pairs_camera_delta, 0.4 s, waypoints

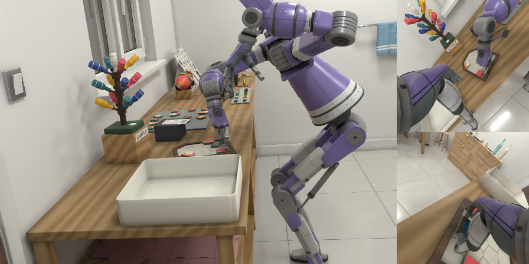R 102 39 1784, 9 93 36, 15 34 -93, 26, tips 17 19 107, 16 75 108, 6 45 63, -10 43 56. L 165 -171 1557, 34 94 4, 87 -30 -38, 96, tips 15 12 123, 21 -106 124, 4 -106 125, -12 -107 122. Base. Camera 560, -11 -96 -27

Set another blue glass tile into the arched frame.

R: position x=-1 y=+5 z=+1 rotation rx=-0.1 ry=-0.6 rz=-0.1 grip=-15 thumb thumb_x=+0 thumb_y=+9 thumb_z=-3 index index_x=+2 index_y=-10 index_z=-3 middle middle_x=+0 middle_y=+0 middle_z=+0 ring ring_x=+0 ring_y=+0 ring_z=+0 | L: position x=+0 y=+0 z=+0 | base forward=+0 left=+0 turn_left=+0.0
